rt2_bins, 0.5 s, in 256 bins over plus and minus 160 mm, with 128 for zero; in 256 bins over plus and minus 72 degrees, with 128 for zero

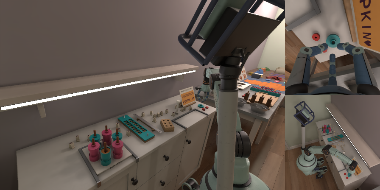R 385 -511 72, 0 0 -100, 60 -80 0, 29, tips 0 -22 147, 20 11 147, -20 12 147. Base. Camera -152 686 573, 70 -61 -38, -64 -77 5

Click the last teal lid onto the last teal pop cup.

0 127 124 120 128 128 128 202 128 128 128 128 128 128 128 128 128 128 128 128
